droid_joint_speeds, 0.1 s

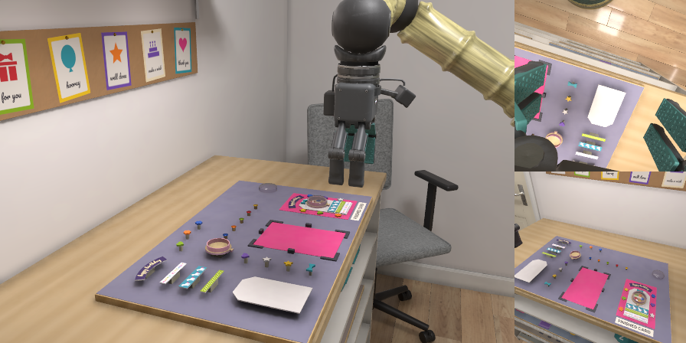R joints 123 7 88 103 122 85 -86, 507 234 250, 0 0 -100, 0 100 0, 112. Torso joints 540. Camera 395 978 498, 33 -89 -31, -94 -35 -1

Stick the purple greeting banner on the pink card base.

[-0.03, 0.00, -0.02, -0.05, -0.03, 0.01, -0.06, 0.00, 0.000]
